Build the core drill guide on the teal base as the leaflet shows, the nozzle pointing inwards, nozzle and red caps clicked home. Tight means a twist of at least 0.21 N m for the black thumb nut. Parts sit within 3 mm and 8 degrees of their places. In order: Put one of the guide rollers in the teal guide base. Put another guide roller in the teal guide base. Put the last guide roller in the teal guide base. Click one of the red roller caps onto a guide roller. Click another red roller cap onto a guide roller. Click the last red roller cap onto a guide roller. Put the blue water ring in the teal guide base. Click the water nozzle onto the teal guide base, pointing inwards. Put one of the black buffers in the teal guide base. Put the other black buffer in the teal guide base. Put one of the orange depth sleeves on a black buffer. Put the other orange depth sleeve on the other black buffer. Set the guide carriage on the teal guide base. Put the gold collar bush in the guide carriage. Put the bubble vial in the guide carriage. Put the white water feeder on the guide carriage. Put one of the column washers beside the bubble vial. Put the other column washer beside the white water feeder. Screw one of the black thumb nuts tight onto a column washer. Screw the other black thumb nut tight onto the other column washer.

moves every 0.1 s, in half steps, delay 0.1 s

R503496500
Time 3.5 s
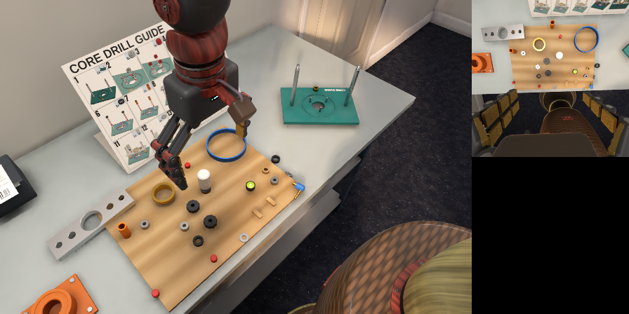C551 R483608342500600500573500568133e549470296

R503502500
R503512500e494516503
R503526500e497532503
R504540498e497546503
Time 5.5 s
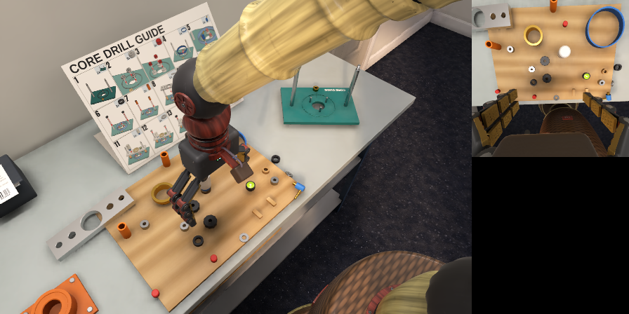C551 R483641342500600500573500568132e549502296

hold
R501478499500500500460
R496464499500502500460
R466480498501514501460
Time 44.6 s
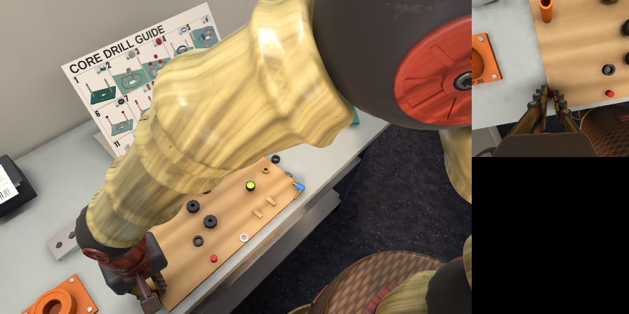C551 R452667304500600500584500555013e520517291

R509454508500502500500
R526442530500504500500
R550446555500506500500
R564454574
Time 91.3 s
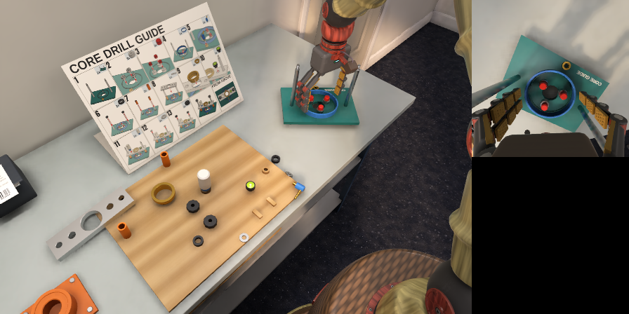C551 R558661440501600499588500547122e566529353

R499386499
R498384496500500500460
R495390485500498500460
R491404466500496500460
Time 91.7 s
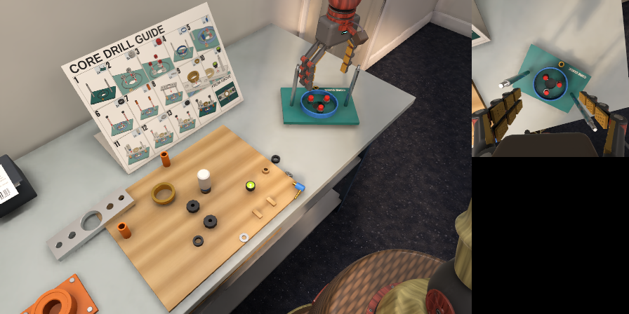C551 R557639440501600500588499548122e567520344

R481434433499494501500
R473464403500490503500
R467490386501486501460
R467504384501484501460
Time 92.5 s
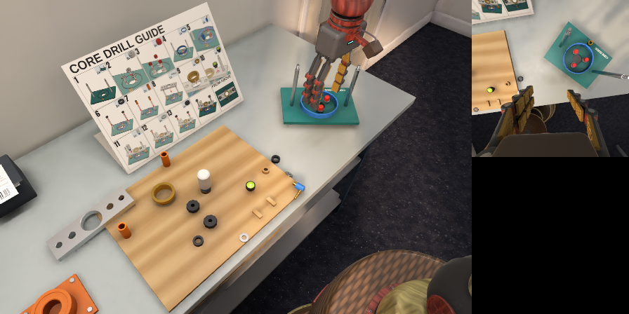C551 R546632399498600503577500563062e566505311

R468536391500480503500
R470542392500480503500
R470550395500480503500
R470556403499480504500
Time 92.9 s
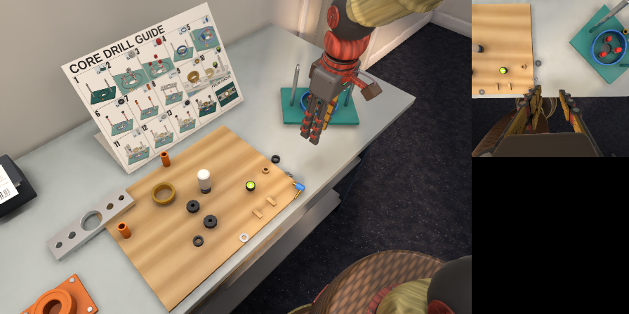C551 R539641377497600503568500573032e567504299

R476564423499482504500
R484568444500486503500
R492560471
R497544489499498501500
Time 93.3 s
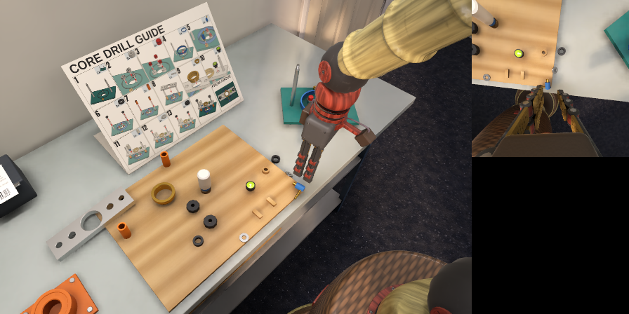C551 R535653365495600503560500580032e565506299

R501522499
hold
R501496499
hold
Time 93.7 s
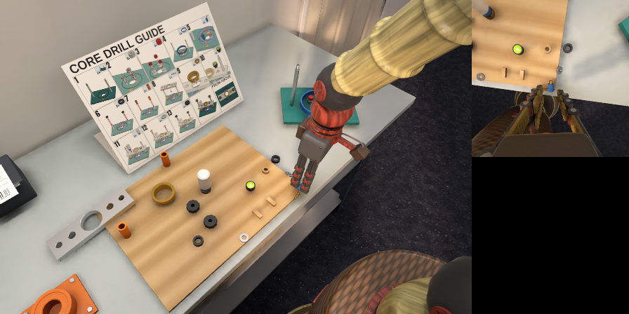C551 R535658365495600502560501580032e564507302

R500500500
R501512501500498500500
R503524500
R503530500500498500500
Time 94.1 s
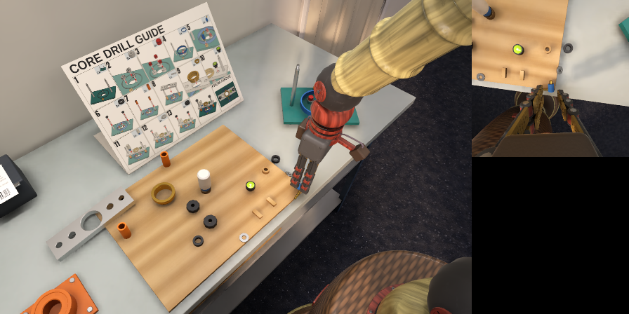C551 R535660365495600502560501580032e563508305

R501528501500498500500
R500524500
R501520499
R501512499
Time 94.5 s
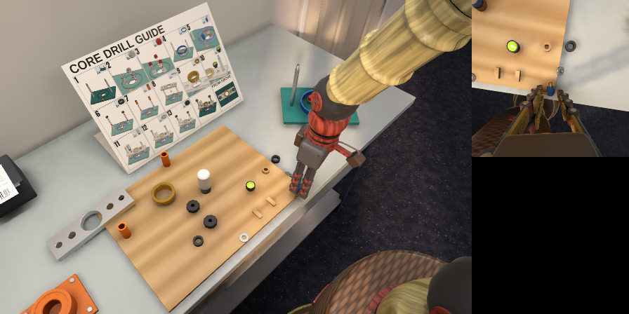C551 R535666365495600502559501581032e561510309

hold
hold
R501496499500500500482
hold
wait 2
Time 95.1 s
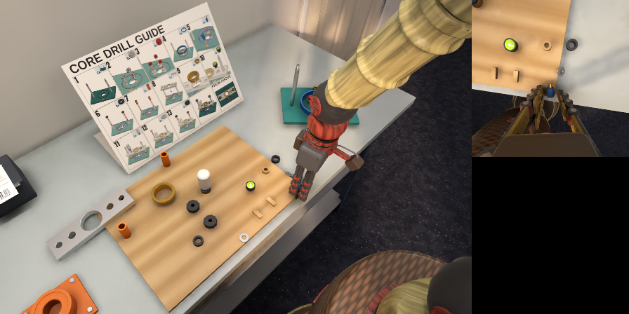C551 R535667365495600502559501581032e561510310

hold
hold
hold
hold
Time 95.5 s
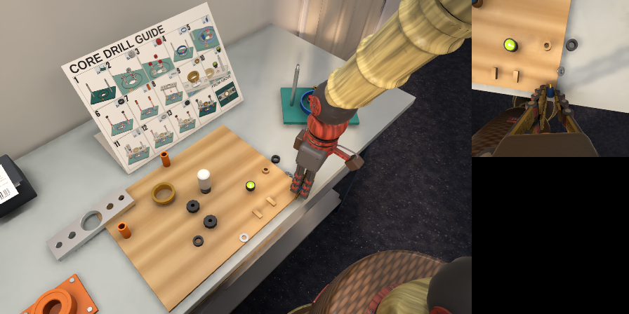C551 R535667365495600502559501581016e561510310

hold
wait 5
R503476500
R503450503499504501500
R503418511496516510500
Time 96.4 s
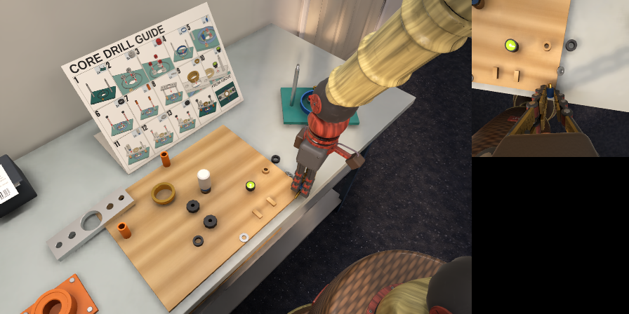C551 R535663366495600502560502580016e562509307

R506402520491532516500
R511394535484548523500
R513400551478558526500
R516410565475562529500
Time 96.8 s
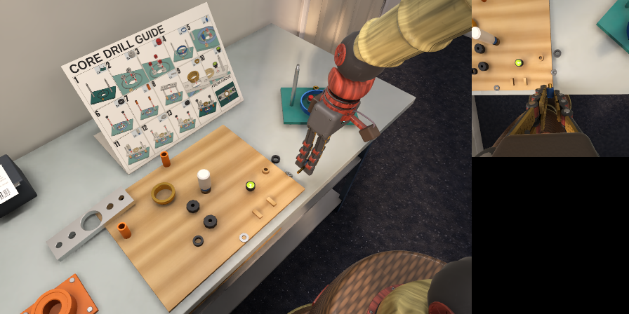C551 R537643372480598496579519558016e569504299

R519418573474562528500
R524426580472562526500
R525434587470562526500
R525442593467560526500
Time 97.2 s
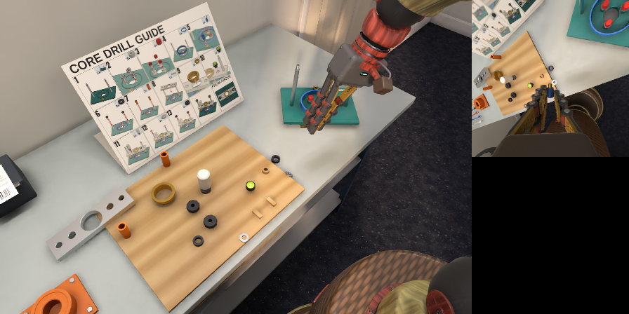C551 R542626391456589491589544507016e572505308

R527450597465560528500
R528458601464558527500
R529466604463556528500
R530476608460554528500
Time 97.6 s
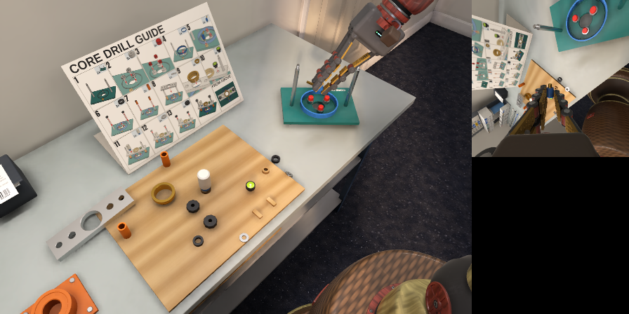C551 R548618412437577490573555461016e579510326

R530488611457552528500
R530500611456548530500
R529514609454546531500
R529530604451544531500
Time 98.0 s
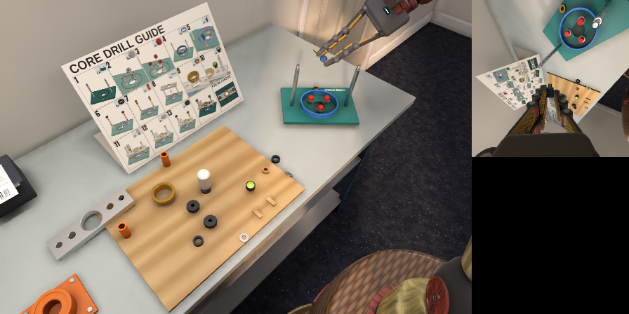C551 R554619436420559491544547423016e588524348

R528546598449540531500
R524566588449536531500
R521582574449532531500
R514596558450528530500
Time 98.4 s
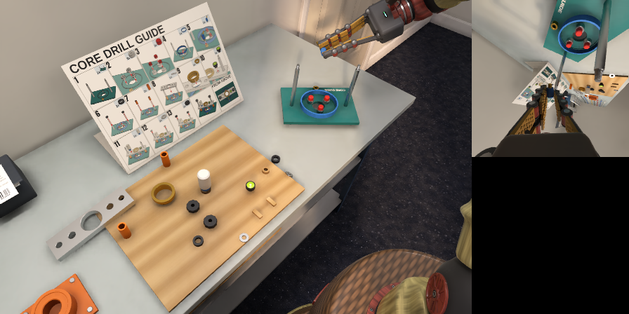C551 R558631452409541493519524405016e597548368

R511604541454522528500
R506604522471514519500
R503594511488508510500
R500570503
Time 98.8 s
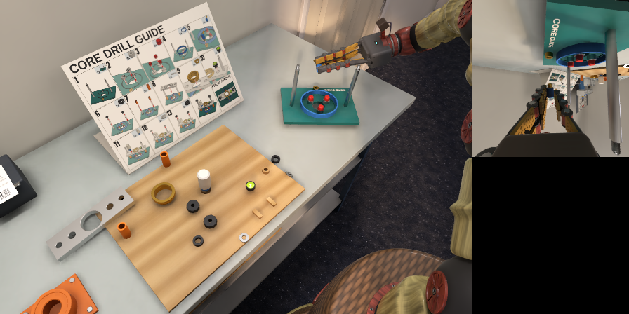C551 R560652458404527494507504400016e603571379

R499548499
R500524497
hold
R500498497
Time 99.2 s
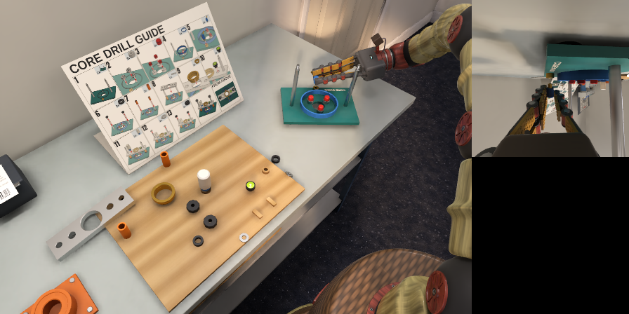C551 R560659458404527495506504400016e603576381

hold
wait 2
R498496496
hold
hold
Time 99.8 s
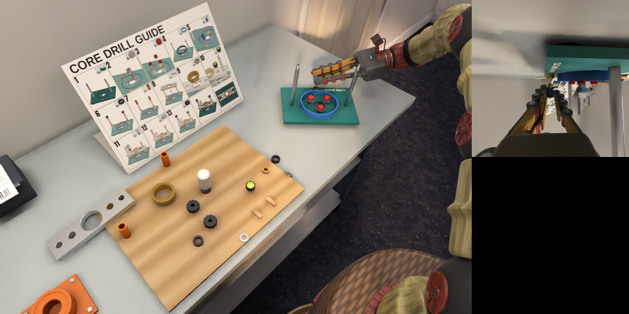C551 R560659458404527495506504400016e603576380

R498496496
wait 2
R500502497501500496500
R498508496501500493500
R499510499
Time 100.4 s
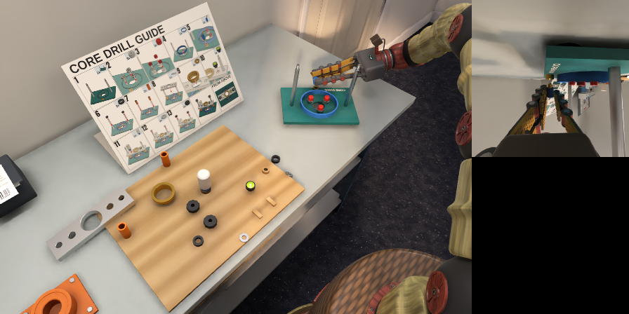C551 R559660458404529495506504400016e603575380

R500508497
R501506499
R503504497
R503504497
